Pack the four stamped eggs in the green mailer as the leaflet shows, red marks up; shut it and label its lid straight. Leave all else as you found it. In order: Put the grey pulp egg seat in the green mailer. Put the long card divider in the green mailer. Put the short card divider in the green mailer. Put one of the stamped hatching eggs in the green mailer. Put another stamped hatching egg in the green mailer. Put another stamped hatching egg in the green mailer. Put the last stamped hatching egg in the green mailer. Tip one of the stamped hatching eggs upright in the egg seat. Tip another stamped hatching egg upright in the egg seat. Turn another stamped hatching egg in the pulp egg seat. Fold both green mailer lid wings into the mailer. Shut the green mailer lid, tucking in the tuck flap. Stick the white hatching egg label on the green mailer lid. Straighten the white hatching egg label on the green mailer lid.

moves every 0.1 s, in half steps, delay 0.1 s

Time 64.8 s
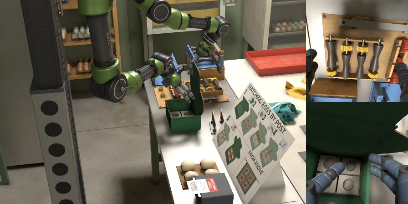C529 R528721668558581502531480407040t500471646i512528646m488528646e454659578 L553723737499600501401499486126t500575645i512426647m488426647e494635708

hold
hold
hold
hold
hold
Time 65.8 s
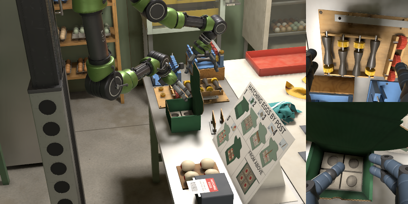C529 R526721670559581501531479407040t500471646i512528646m488528646e454659579 L550722739500600500401500486126t500575645i512426647m488426647e494634709

R441502406 L516510425490572498500t500488500i500512500m500512500
R434500401 L512510422489578496500t500489500i500511500m500511500
R433498399 L513512428491580496500t500489500i500511500m500511500
R435500403 L515516432491580496500t500489500i500511500m500511500
R438500404 L518516435493578495500t500489500i500511500m500511500
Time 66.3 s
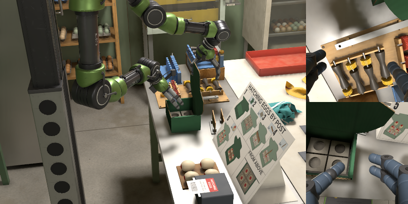C529 R515721652559581502531480407040t500471646i512528646m488528646e444658562 L553725725500600493406502533100t500560646i512442647m488442647e492638700

R440500405 L519516436493578495500t500489500i500511500m500511500
R440498403 L519516436491578496500t500489500i500511500m500511500
R441496406 L518514437490580494500t500489500i500511500m500511500
R458498434 L518512435490578494500t500489500i500512500m500512500
R478498466 L516512434490578494500t500488500i500512500m500512500
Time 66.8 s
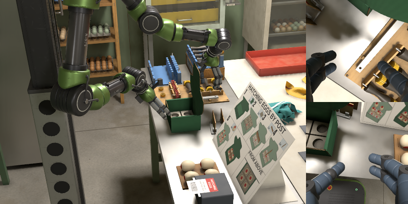C529 R502721632559581502531479407040t500471646i512528646m488528646e433651541 L558728711497599487441509580066t500542646i512459647m488459647e489642692

L518512433491578496500t500488500i500512500m500512500
L518512433489578496500t500487500i500513500m500513500
L517510431489578496500t500487500i500513500m500513500
R498500501 L513506428489578496500
L509502424490578498500t500490497i500508498m500508498
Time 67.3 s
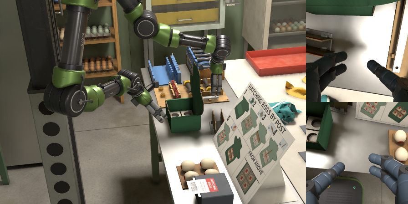C529 R499721628559581502531479407040t500471646i512528646m488528646e431649538 L561731696491598483495517598029t500524646i512477647m488477647e486644685

L508500422490578498500t500496499i500504499m500504499
L506502423490578498500t500491497i500507498m500507498
L508500422490580498500t500482492i500514495m500514495
L508500422492580497500t500498500i500502500m500502500
L508498422493578495500t500492497i500507498m500507498
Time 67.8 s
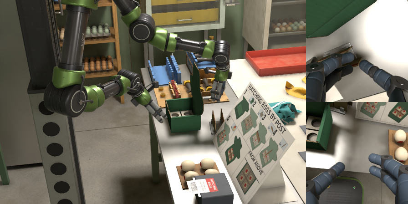C529 R499721627559581502531479407040t500471646i512528646m488528646e431649538 L563732680482597484551523583003t500509642i512489645m488489645e483646680

L506498423495578494500t500511505i500493503m500493503
L508498422495578491500
L509500421497578490500
L509502421498576487500
L511512425500570487500
